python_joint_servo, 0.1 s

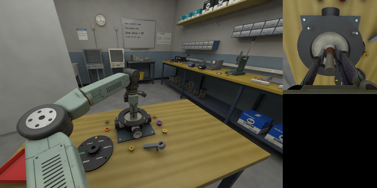R joints -21 113 82 86 67 99 33, 710 -229 92, 0 0 -100, -98 19 0, 27. Torso joints 567. Base. Camera 237 -42 469, 80 -42 -43, -46 -89 0
arm.servo_j([-0.371, 1.973, 1.438, 1.497, 1.176, 1.721, 0.576])
arm.gripper.move(0.027)
torso.move(0.567)
base.move(0.000, 0.000, 0.000)

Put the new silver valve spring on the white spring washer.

arm.servo_j([-0.370, 1.978, 1.435, 1.493, 1.173, 1.726, 0.578])
arm.gripper.move(0.022)
